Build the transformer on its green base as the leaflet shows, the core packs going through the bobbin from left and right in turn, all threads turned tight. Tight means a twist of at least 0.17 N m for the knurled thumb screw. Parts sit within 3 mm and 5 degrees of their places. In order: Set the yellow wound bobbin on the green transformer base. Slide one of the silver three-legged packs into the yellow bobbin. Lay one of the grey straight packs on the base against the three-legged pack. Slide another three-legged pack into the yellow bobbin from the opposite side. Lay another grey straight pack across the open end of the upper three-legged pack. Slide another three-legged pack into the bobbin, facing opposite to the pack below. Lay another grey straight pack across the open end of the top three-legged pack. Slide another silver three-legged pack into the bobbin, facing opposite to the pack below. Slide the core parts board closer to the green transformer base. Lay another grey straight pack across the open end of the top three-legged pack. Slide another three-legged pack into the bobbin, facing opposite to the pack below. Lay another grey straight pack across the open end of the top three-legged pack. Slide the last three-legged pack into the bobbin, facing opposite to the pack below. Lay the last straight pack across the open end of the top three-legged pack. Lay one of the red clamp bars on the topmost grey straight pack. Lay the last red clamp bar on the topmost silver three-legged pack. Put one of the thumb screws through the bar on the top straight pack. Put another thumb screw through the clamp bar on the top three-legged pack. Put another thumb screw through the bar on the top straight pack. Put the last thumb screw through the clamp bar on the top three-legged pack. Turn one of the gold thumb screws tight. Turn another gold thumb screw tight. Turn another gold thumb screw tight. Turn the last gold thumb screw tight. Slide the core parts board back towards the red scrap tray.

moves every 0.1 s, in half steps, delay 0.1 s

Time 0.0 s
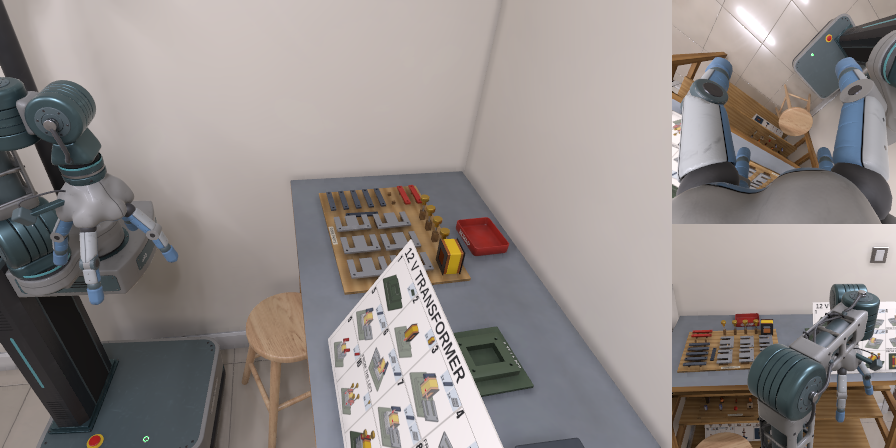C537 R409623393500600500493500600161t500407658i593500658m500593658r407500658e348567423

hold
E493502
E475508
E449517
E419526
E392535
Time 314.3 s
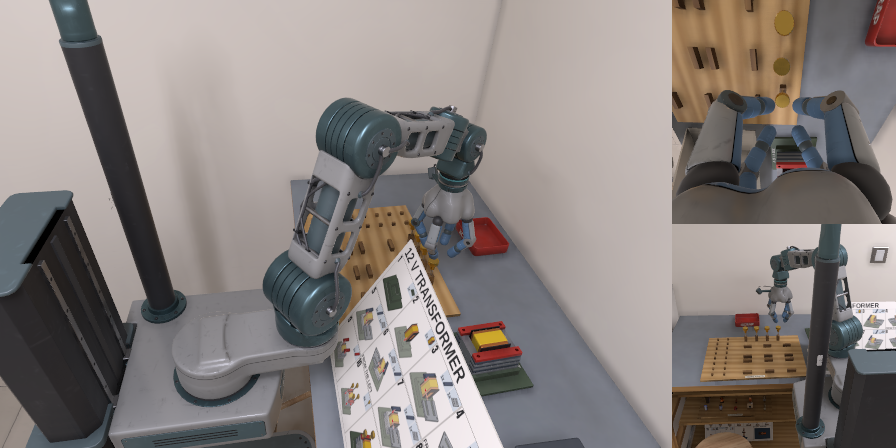C537 R563654441500600500583500444040t500470657i529500658m500529657r471500657e511567396

R498518506500502500500
R499514502
R500510500
R500506500
R500504500
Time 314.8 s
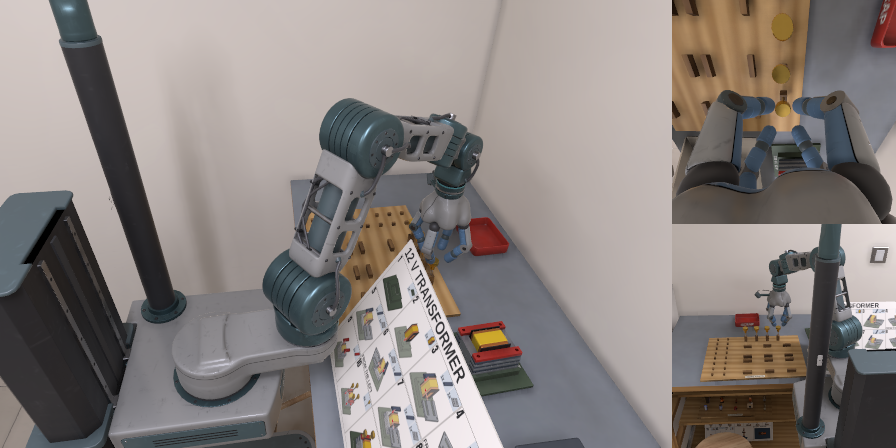C537 R562659442500600500582500442040t500470657i529500658m500529657r471500657e513567397

R500504500
hold
hold
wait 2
R497510501
R497520501499500497500
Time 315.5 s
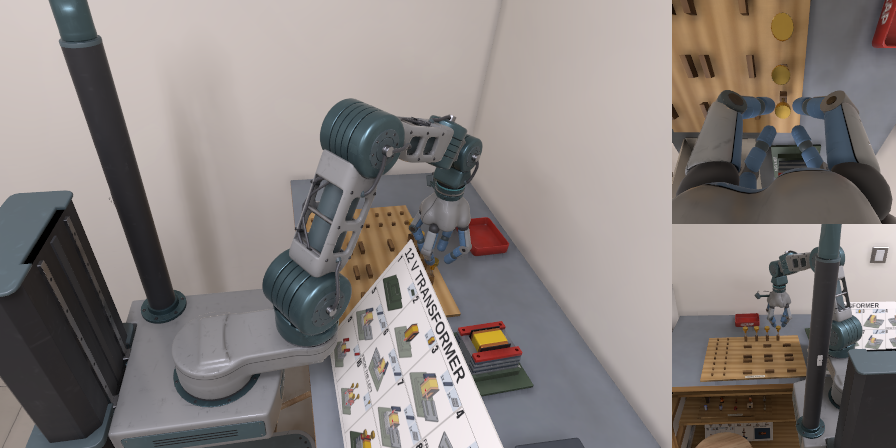C537 R562660442500600500582500442040t500470657i529500658m500529657r471500657e513568397

R497524501
R498522499
R500516500
R500510500
R500504500
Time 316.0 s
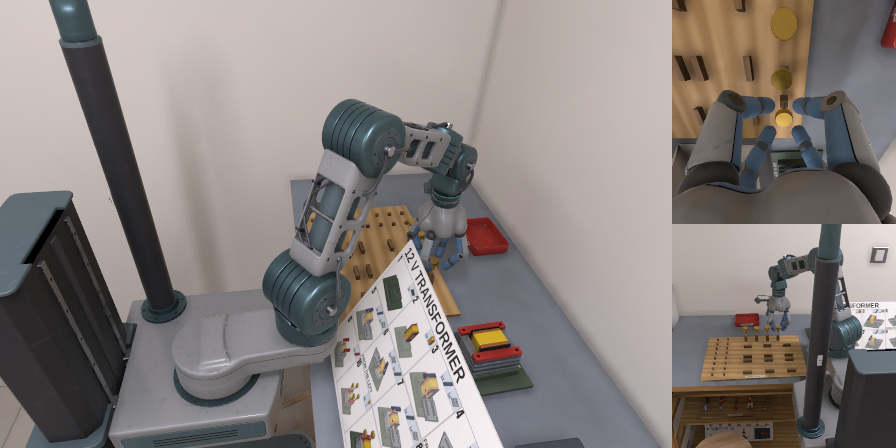C537 R562665443501600500582499442040t500470657i529500658m500529657r471500657e513568399

hold
hold
Rt500512500i488500500m500488500r511500500
hold
Rt500512500i487500500m500488500r511500500
Rt500502499i497500499m500497499r502500499
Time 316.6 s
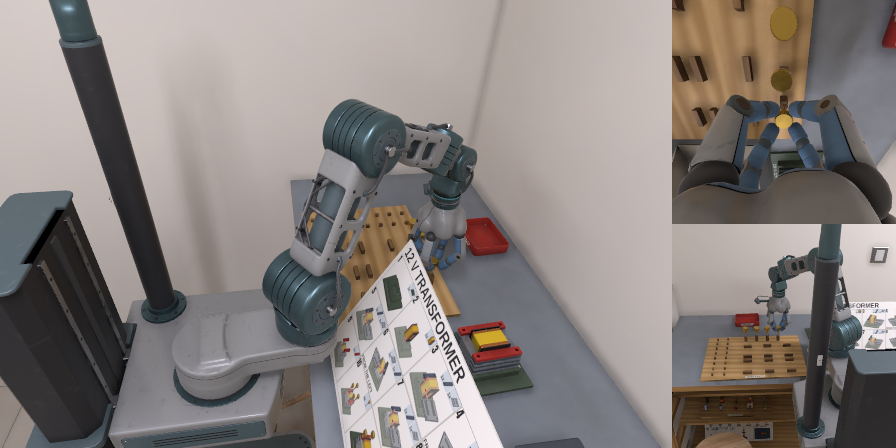C537 R562665443501600500582499442022t500480658i520500658m500521658r479500657e514568399

Rt500503497i494500496m500494496r505500497
Rt500506496i491500494m500490494r508500495
Rt500506497m500491495r508500496
Rt500505498i492500496
hold
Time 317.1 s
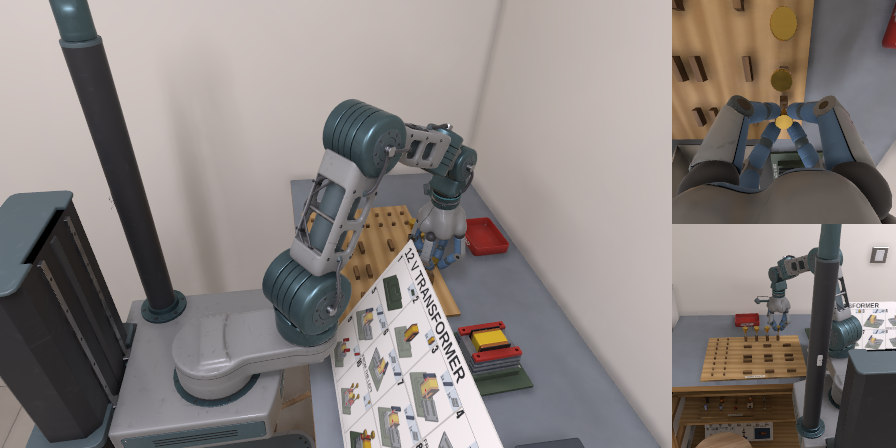C537 R562665443501600500582499442020t500481657i519500657m500520657r480500657e514568399

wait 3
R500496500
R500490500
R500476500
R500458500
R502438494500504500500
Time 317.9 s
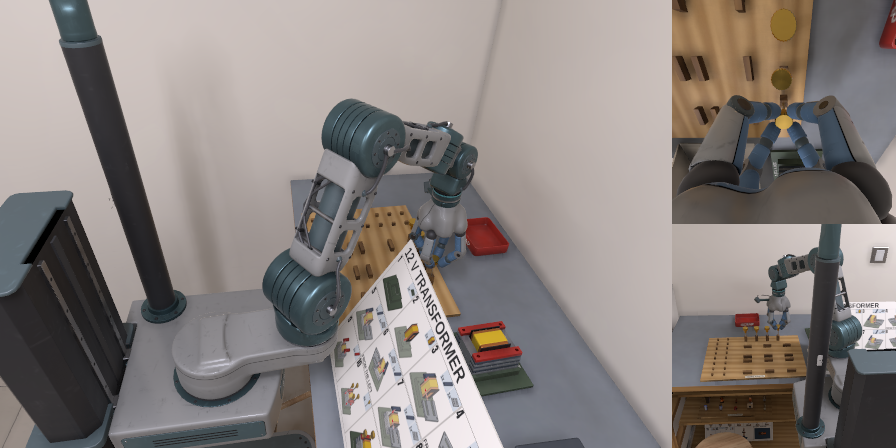C537 R562663443501600500582499442020t500481657i519500657m500520657r480500657e513568398

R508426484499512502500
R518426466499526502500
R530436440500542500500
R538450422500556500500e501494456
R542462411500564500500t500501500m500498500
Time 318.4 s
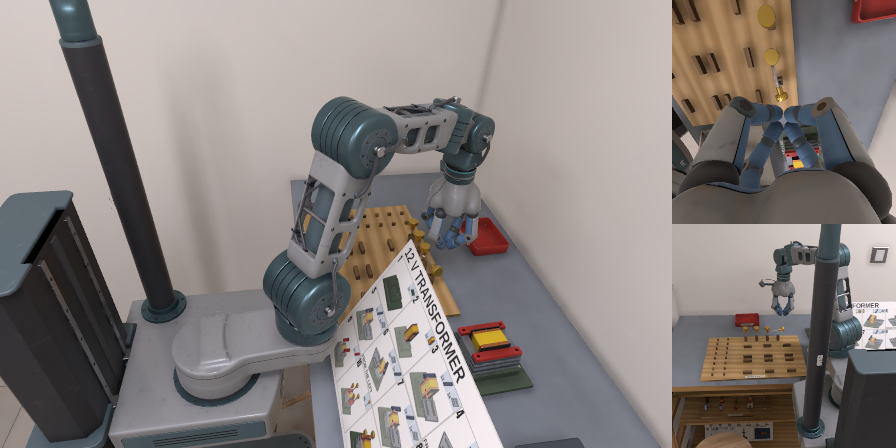C537 R566646436501600500570499428009t500485655i513500654m500513654r486500654e509565392

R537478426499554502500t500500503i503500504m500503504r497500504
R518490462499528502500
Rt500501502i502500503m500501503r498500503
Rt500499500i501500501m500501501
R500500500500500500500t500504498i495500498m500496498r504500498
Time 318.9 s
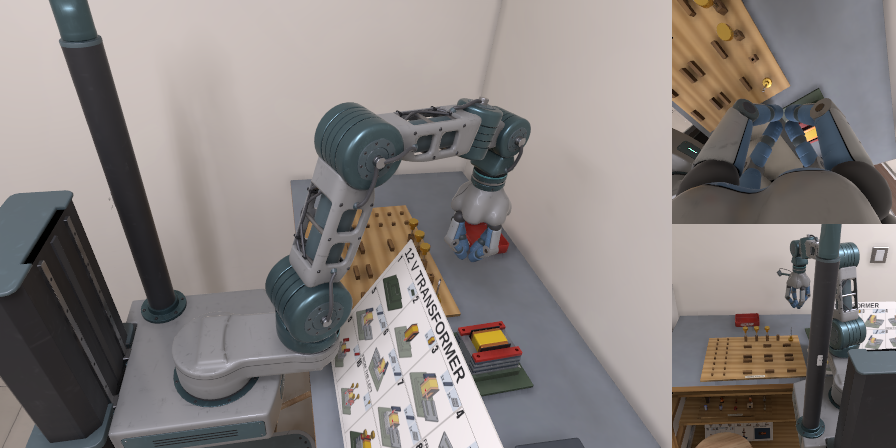C537 R573640421500600500540500408011t500485658i515500657m500515657r484500657e511565386

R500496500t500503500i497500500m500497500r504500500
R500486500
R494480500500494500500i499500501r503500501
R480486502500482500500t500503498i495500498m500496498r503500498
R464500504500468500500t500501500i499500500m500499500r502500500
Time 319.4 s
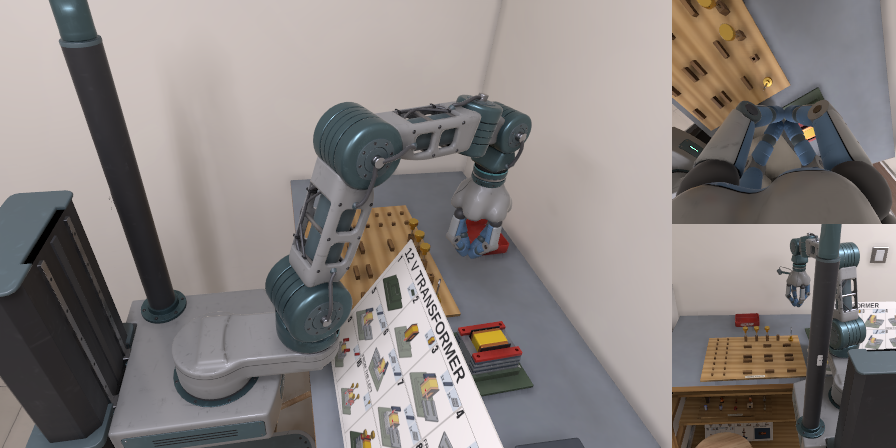C537 R572637421500600500543500410006t500488658i513500658m500513658r487500658e509564385

R451524508500452500500i499500500
R442552509500444500500
R440578508500444500500
R447590507500450500500
R463592504500464500500
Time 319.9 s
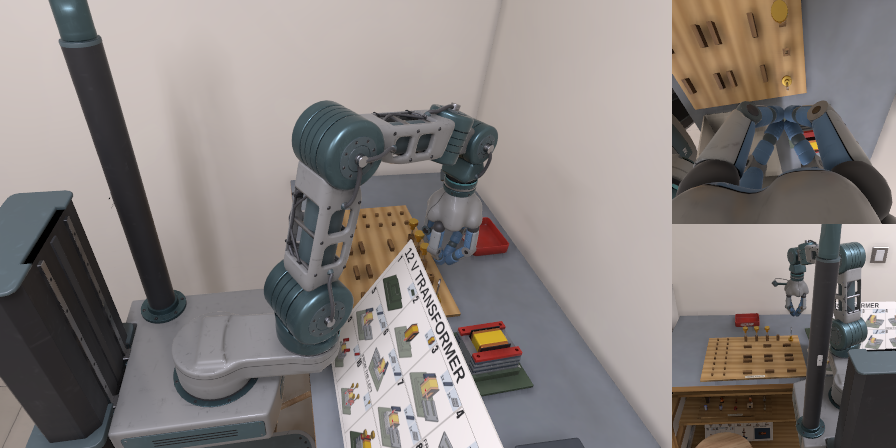C537 R559647423500600500575500433006t500488658i513500658m500513658r487500658e503563382

R478584503502478501500
R489568502502488501500
R494550500
R496532499500498500500
R500518500
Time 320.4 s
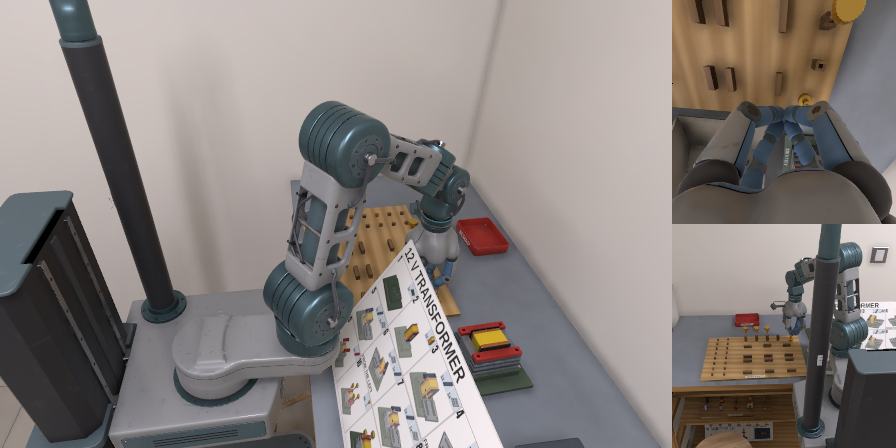C537 R553667424500600500586500450006t500488658i513500658m500513658r487500658e506564385

R500510500
hold
hold
R500500500
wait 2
R506498502
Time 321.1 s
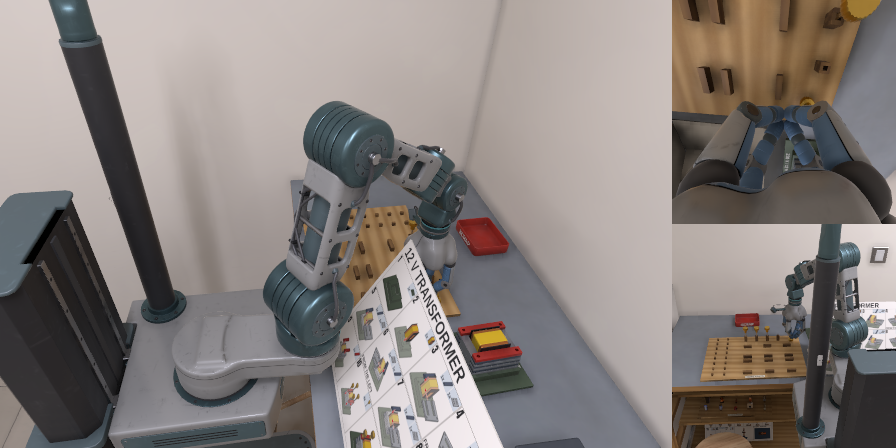C537 R553670424500600500587500450006t500488658i513500658m500513658r487500658e507564386

R513498505
R520498505
R521498505
R520500505
R519500507
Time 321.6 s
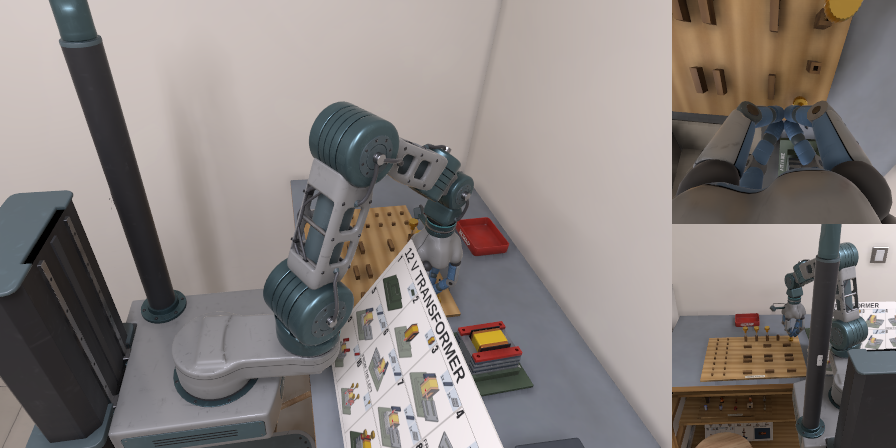C537 R557670425500600500587500450006t500488658i513500658m500513658r487500658e510565387

R519500507
R520498505
R520498505
R520500505
R520500505
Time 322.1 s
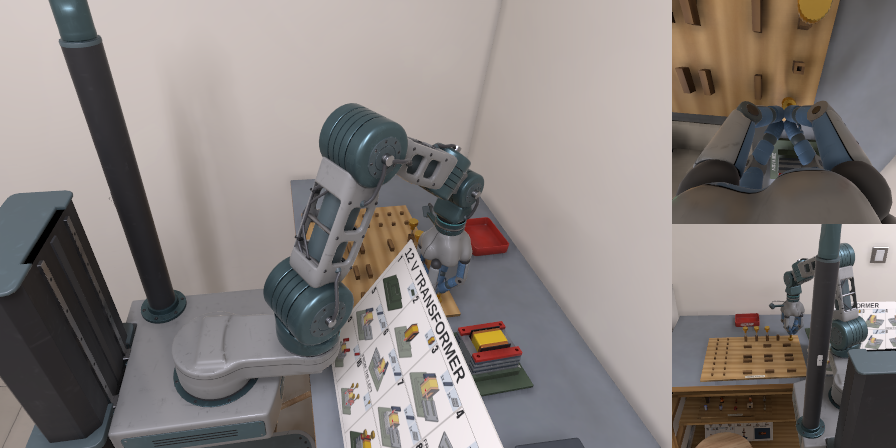C537 R562670427500600500587500450006t500488658i513500658m500513658r487500658e513566389

R518500504
R520500505
R520500505
R520502505
R520502505
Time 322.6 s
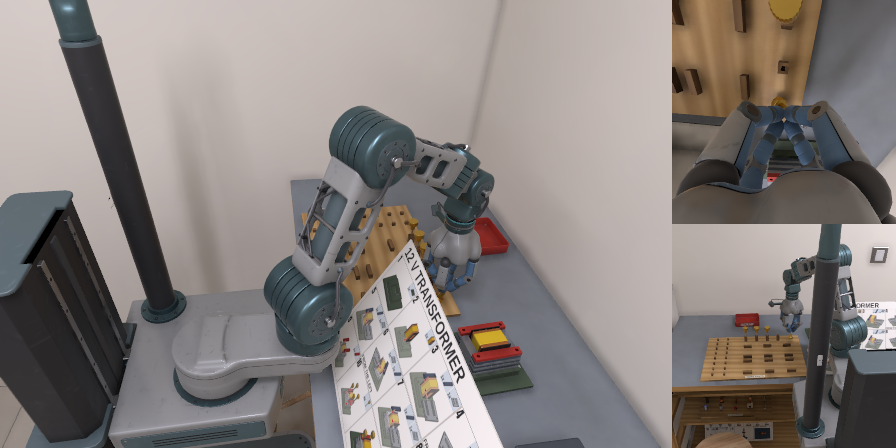C537 R567670428500600500587500450006t500488658i513500658m500513658r487500658e516568391

R519502507
R519502507
R518502504
R516500503
R508494501
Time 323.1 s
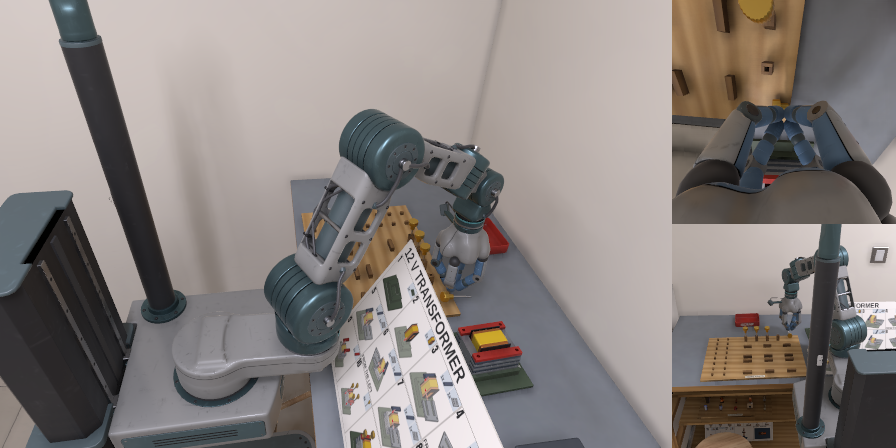C537 R572670429500600500587500450006t500488658i513500658m500513658r487500658e520570393

R502484501
R496470499
R494462498
R496464501
R496474501
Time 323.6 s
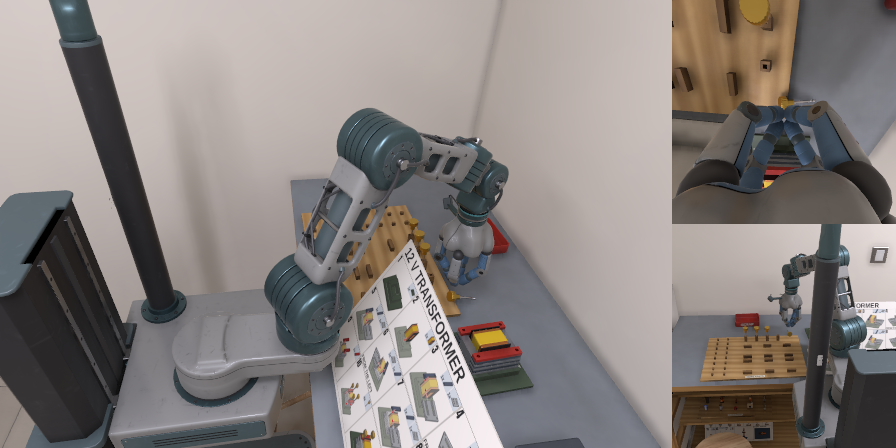C537 R573665429500600500587500450006t500488658i513500658m500513658r487500658e518569392

R498484499
R501490498
hold
R500498500
hold
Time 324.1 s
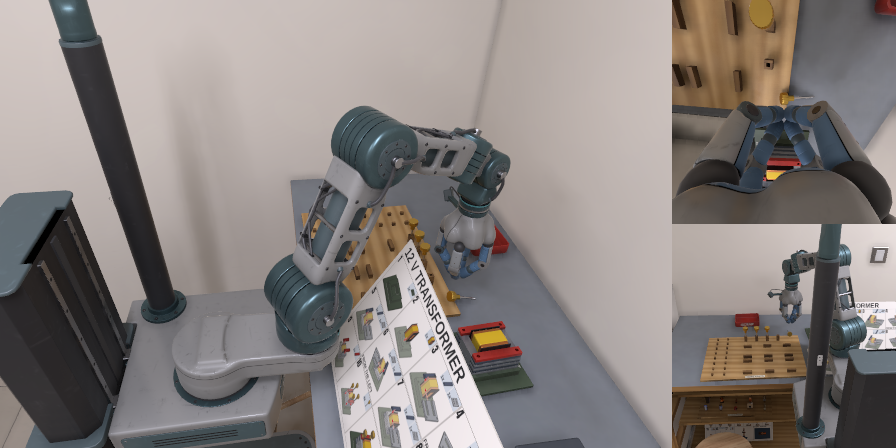C537 R572660429500600500587500450006t500488658i513500658m500513658r487500658e517568391

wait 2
Rt500496501i505500502m500503501r495500502
Rt500484505i529500508m500520505r469500508
Rt500449507i567500504m500546508r431500504
Rt500438503i598500484m500566503r409500488
Rt500440496i579500480m500554499r422500480
Rt500465493m500535495
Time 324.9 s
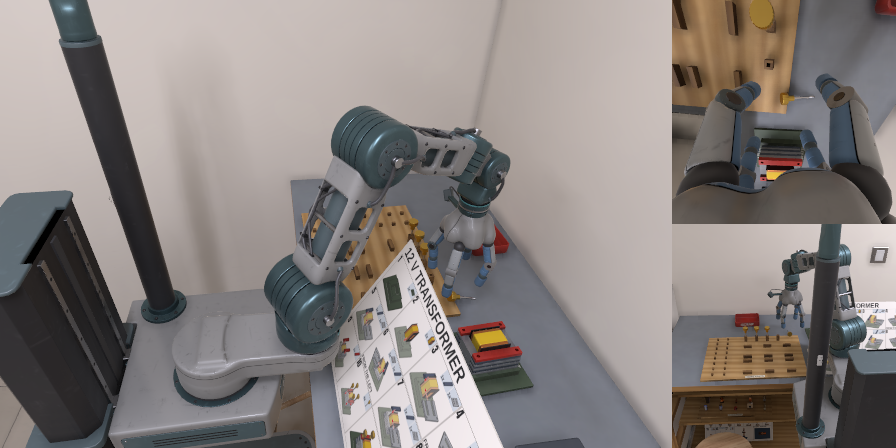C537 R572660429500600500587500450107t500435665i585500661m500561666r417500662e517568391

Rt500480494i519500488m500519495r480500488
Ri510500492m500515494r489500492
Rt500496498i508500493m500511496r492500493
Rt500511499i508500493m500495497r491500493
R500498500
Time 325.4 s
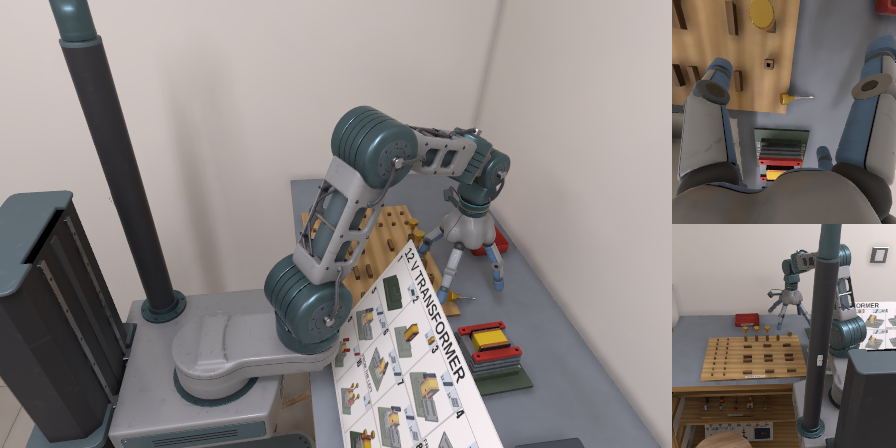C537 R572660429500600500587500450161t500407658i620500642m500592658r380500642e517568391

R500496500t500511499m500490499
R500492500t500510499i501500499m500490499
R500490500t500512500m500489500
R500490500t500512500m500488500
R500492500500504500500t500513500m500488500
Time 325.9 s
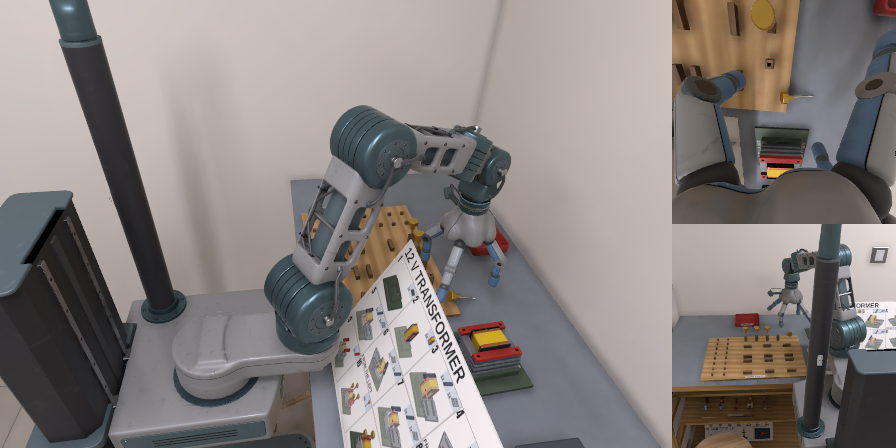C537 R572659429500600500587500450129t500427657i624500638m500575658r376500638e516568391

R500494500500508500500t500512500m500488500
R500496500500512500500t500512500m500488500
R500498500500514500500t500512500m500488500
R500502500500516500500t500512500m500488500
R498504499500520500500t500512500m500488500
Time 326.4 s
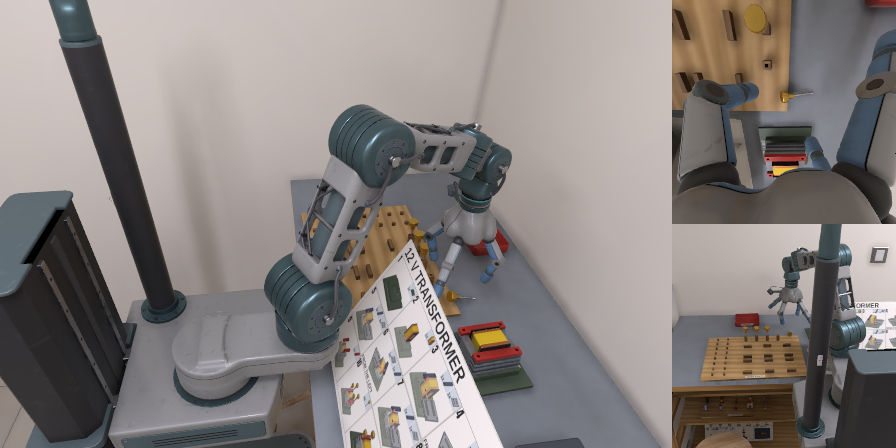C537 R572658429500600500582500442093t500446657i624500638m500558658r376500638e516568391

R498504499500522500500t500512500m500488500
R500504500500522500500t500512500m500488500
R500506500500524500500t500512500m500488500
R499508497500528500500t500512500m500488500
R499508497500530500500t500507500m500487500
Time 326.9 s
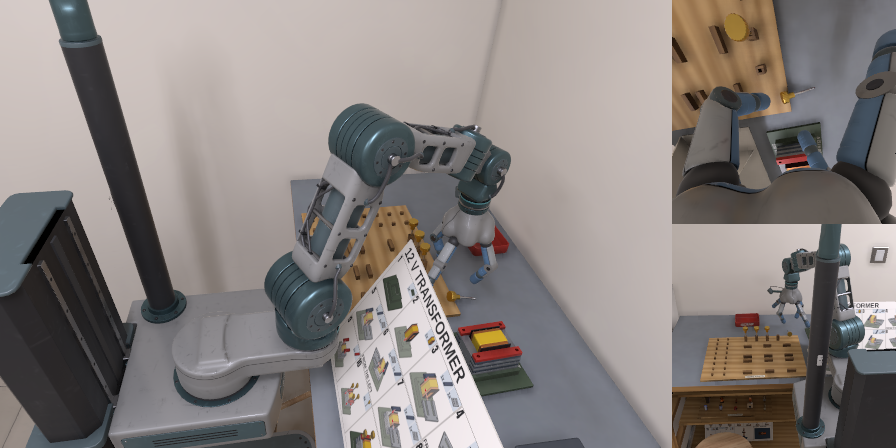C537 R572659429500600500567500426058t500464658i624500638m500541658r376500638e516568392

R500510500500530500500t500505500m500488500
R500512500500528500500t500504499i499500501m500495498e504504499
R498512499500528500500t500515495i495500504m500482492r502500502e504502499
R499512497500526500500t500505498i499500501m500492497r501500500e504502501
R500514500500524500500t500510495i495500504m500481492r503500502
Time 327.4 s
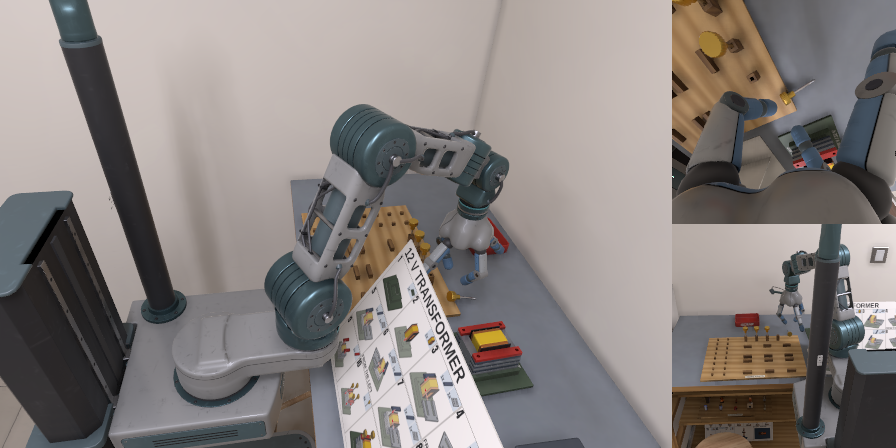C537 R572662429500600500545500411027t500478655i622500640m500524654r377500639e516568392

R499514502500522500500t500497501i502500498m500503502r499500499
R500514500500520500500t500493503i502500498m500508504
R498514499500516500500m500512506
R498514499500514500500
R500514500500512500500i501500499
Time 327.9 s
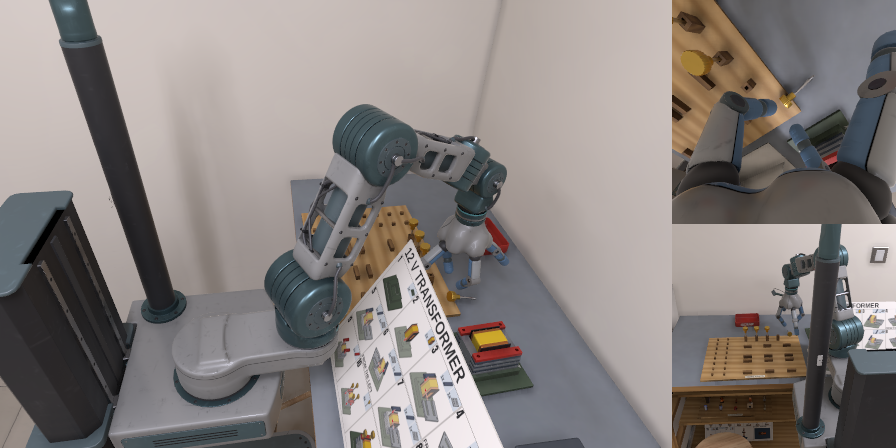C537 R571666429500600500528500404033t500473657i623500639m500525656r376500638e517569394

R500514500500510500500
R500514500500508500500
R500512500500506500500
R501510498501504498500
R501510498501504498500
